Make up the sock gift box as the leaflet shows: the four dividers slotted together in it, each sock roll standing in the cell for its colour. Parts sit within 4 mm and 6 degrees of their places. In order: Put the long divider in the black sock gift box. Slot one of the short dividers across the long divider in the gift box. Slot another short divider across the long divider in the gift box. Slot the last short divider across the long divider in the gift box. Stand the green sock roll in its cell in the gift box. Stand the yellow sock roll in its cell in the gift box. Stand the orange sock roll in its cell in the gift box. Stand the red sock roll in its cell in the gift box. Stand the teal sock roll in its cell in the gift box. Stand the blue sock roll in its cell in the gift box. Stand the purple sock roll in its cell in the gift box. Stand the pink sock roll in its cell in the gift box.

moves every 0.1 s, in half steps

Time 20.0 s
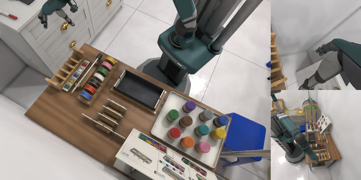C567 R426651391500600500401500489096t515488623i521606624m504606625e543592407

hold
B496500500
B487500500
B480500500
B484500500
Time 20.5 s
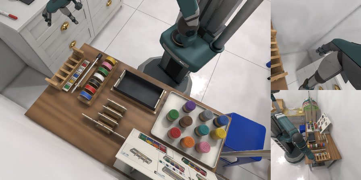C567 R431650395500600500401500489096t515488623i521606624m504606625e546592410

hold
hold
hold
hold
hold
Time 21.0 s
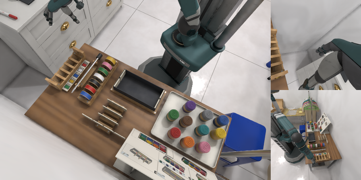C567 R431651395500600500401500489096t515488623i521606624m504606625e547592412

hold
R505502489500496500500t500511501i500489501m500488500
R509504473502492501500
R513510451503486503500t500513501i500487501m500488500
R518514434505482504500t500512500i500489500m500488500
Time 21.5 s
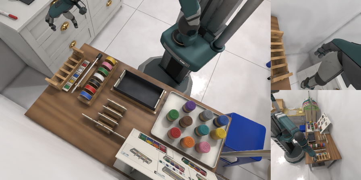C567 R433652389499600502401499483081t515499624i521594626m504595625e548591410

R526516416505476504500t500512500i500489500m500488500
R529518404505472504500t500512500i500490500m500488500
R529520397506472507500t500512500i500489500m500488500
R530520396506472507500t500511500i500488500m500488500
R533520394504472506500t500509500i500488500m500488500
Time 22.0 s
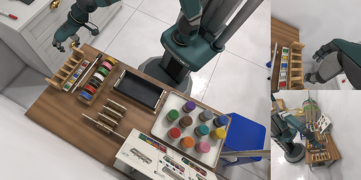C567 R441657362492599506410495456042t515518625i521575626m504574625e551590405

R533520393504472506500t500509500i500488500m500488500
R533522394505470509500t500509500i500494500m500495500
R533522394505472509500t500502500m500498500
R533520394503472508500t501506498i500493498m500497499
R533520394503472508500t500503500i500498500m500497500
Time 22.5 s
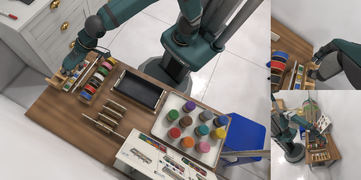C567 R449663335483598507425492434023t516527624i521564625m504566625e552592397

R534520395503474508500t500507499i500495499m500497499
R534520397503474508500t501513497i500493498m500496499
R534520397503474510500t500501500i500499500m500499500
R532522396501476509500t500497501i500504501m500501501
R533526399501476509500t499493502m500502501
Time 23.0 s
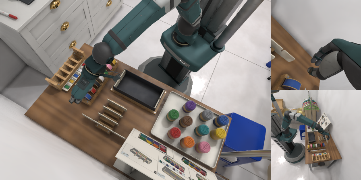C567 R457669308473596505444489418017t516532624i521562625m504563625e550596387

R531532404501478509500
R525544424499482508500i500501500
R519552449500488506500
R510546476
R506532492
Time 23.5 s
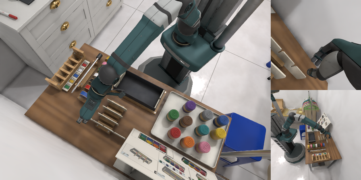C567 R461679294468595502455487412020t515529624i521564625m504564625e547601378

R503516497
hold
R500500500
hold
R500500500
R499506502
R497516503
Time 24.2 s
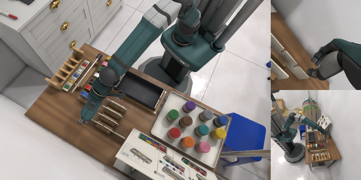C567 R462682294468595502455486412020t515529624i521564625m504564625e547602378

R496530505
R493542506
R494542504
R497536503
R499526502500500500500
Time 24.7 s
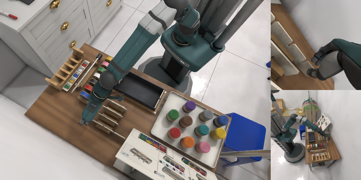C567 R460691295468595502455487412020t515529624i521564625m504564625e544605376

R499518502t500505500i500495500m500495500
R500512500
R502506501t500505500i500495500m500495500
Rt500505500i500495500m500494500
Rt500504500i500495500m500495500
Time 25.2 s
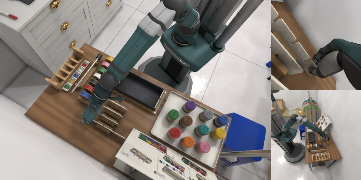C567 R461694295468595502454487412007t515536624i521558626m504557626e543606375

Rt500504500i500495500m500494500
Rt500505500i500494500m500494500
Ri500495500
Rt500503499i500498499m500498499
Rt501509496i499496497m500497497
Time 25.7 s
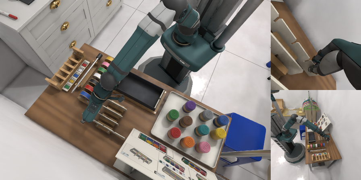C567 R461694295468595502455487412000t515538625i521553626m504553626e543606375

Rt502515494i499493496m500496497
R500498500t502516494i499492496m500495497
R500490500
R500476500t501514495i500491497m501494497
R500454500
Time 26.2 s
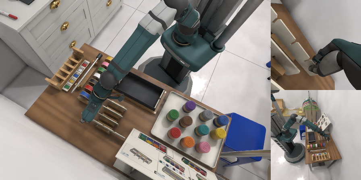C567 R461691295468595502455487412000t515539624i521552625m504553625e544605376

R499434502
R507418509
R518418520
R539444542
R558476563502500501500
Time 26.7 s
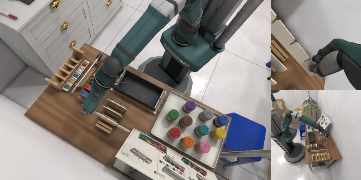C567 R467673301467594502455486412000t515539624i522552625m504553625e552596383

R568494576
R570498576502500501500
R568498576502500501500
R568498576502500501500
R569498578502500501500
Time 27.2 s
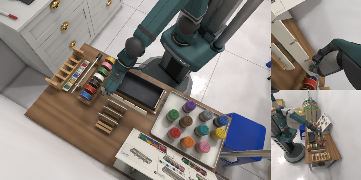C567 R485672322465594503455486412000t515539624i522552625m504553625e568586400

R569500578
R570500576503500499500
R567502573503500499500
R555512561502500501500
R539524546
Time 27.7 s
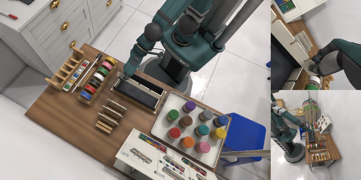C567 R502673341464593503455486412000t515539624i522552625m504553625e586582416

R522530526
R507526509
R499516502
R500506500501500498500t502515494
hold
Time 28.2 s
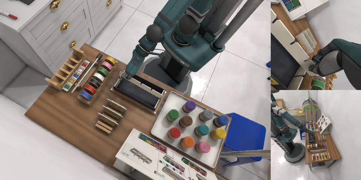C567 R504678343465593504455487412000t516539624i522552625m504553625e587582417

R500498500
hold
R498502499501500498500
R496504498502500496500
R496506500503500497500
R496506500503500497500
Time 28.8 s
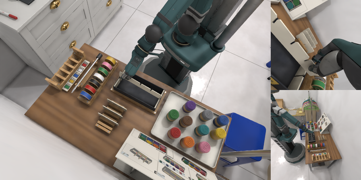C567 R503679343466594506455489412000t516540624i522552625m504553625e586582416

R498508499
R500510500
R500512500
R500514500
R500514500
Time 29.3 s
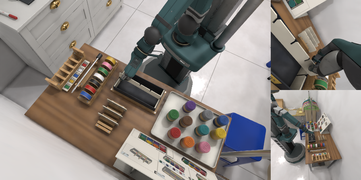C567 R503681343467594507454490412000t516540624i522552625m504553625e584582414

R500510500
R500506500
hold
hold
hold
R503504497
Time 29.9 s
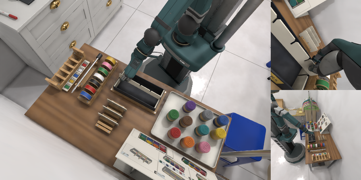C567 R503683343467594507454490412000t516540624i522552625m504553625e583582413

R506510496
R505512498
R503512499500500500500
R497510501
R494510504500502500500
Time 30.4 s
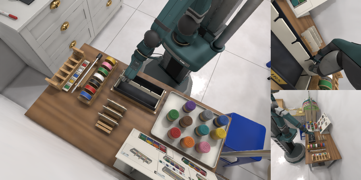C567 R503686342467594506455490411000t516539624i522552625m504553625e581583412

R494510504
R497510503
hold
R500502500
hold
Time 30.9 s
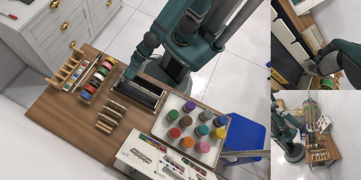C567 R503688343467594507454490412000t516539624i522552625m504553625e580583411

hold
R500508500
R499516502
R497524501
R498528499
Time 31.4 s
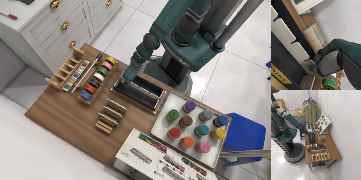C567 R503691343467594507454490412000t516540624i522552625m504553625e578583409

R500524500
R499518502t501511496i499494497m500496498
R499510502t500504499i499498499m500499499
Rt500499500i500501500m500501500
R500502500t500497500i500503500m500503500
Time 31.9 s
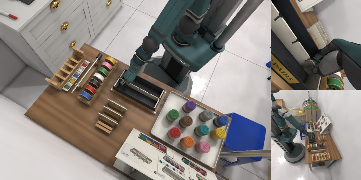C567 R503695343467594507454490412000t516538624i522553625m504554625e576583407

Rt500495500i501505500m500505500
Rt500491500i500511500m500510500
Rt500493500i500509500m500508500
Rt500496500i499505500m500505500
hold
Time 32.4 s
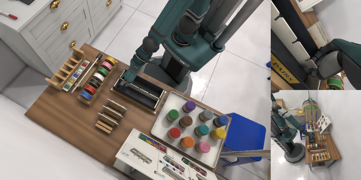C567 R503695343467594507454490412018t516530624i522563625m504563625e575583407

R500498500
R500488500
R500474500
R500450500
R500428500
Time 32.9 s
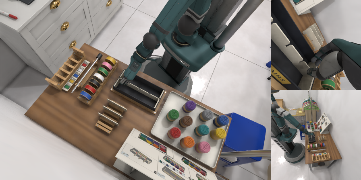C567 R503687343467594507454490412019t516530624i521563625m504563625e579583410

R505410493499500497500
R514404482496500494500
R529416462494500489500
R545434443489500485500
R556454428487502479500
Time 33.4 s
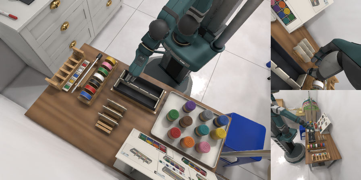C567 R509667335474596502453489412019t516530624i521563625m504563625e589582419

R561470419486504477500
R565480416486504477500
R568482418485504479500
R574482420483506478500
R579484424482506475500t500499500i500501500m500501500
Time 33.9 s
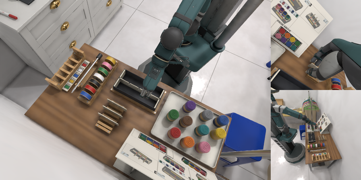C567 R526661314494599490447488416019t516530624i521563625m504563625e586582416

R585484431482506475500
R590486438482506475500
R596488446482506475500
R600488452481504477500
R603490460481502477500
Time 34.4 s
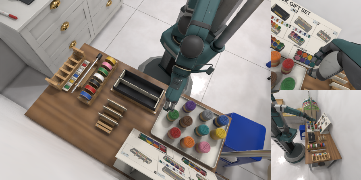C567 R553656298516595473440488421020t516529624i521564625m504564625e586582416

R606492468481500477500
R608492475483498478500
R610492480483496478500
R609492482483494478500
R608494484483494478500
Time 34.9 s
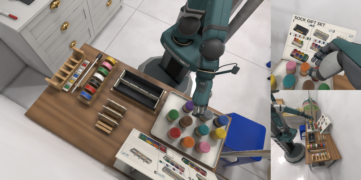C567 R581653292535585460440488421020t516529624i521564625m504564625e586582419

R599496485485494479500
R587496488488492482500
R564498492492494488500
R541498495495496491500
R522500498
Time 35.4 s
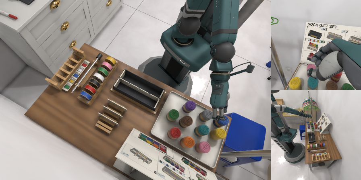C567 R598652290547577456442489419020t516529624i521564625m504564625e586582419

hold
hold
hold
hold
B500500496
B500500489
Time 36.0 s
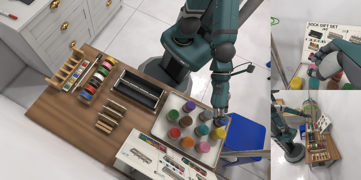C567 R598652290547576456441489420020t516529624i521564625m504564625e586582419

B500500480
B500500472
R498500499 B500500464
B500500458
B500500451
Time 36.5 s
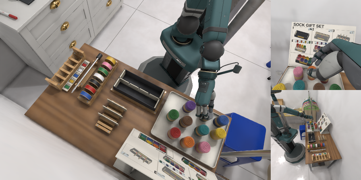C567 R580652290541577450432489428020t516529624i521564625m504564625e585582420

B500500444
B500500438
B500500433
R499500502 B500500429
B500500425
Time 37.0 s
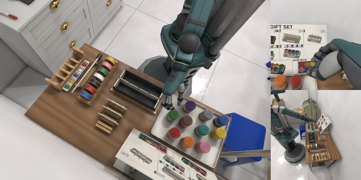C567 R548652299527577442416489447020t516529624i521564625m504564625e584582423

R497500501 B500500421
B500500419
B500500418
B500500417
B500500416
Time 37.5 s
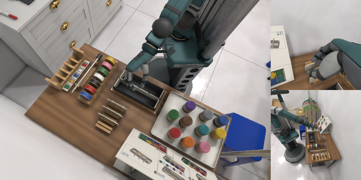C567 R511652320508577436404489475020t516529624i521564625m504564625e584582427

B500500417
B500500419
B500500421
B500500424
B500500428
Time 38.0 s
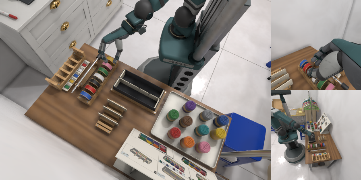C567 R486652347490577436401489502020t516529624i521564625m504564625e585582431

B500500433
B500500438
R500500500 B500500444
B500500450
B500500457
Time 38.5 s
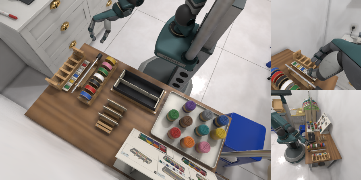C567 R471652374476577440404489524020t516529624i521564625m504564625e586582434

B500500465
B500500472
R501500498 B500500479
B500500488
B501500496
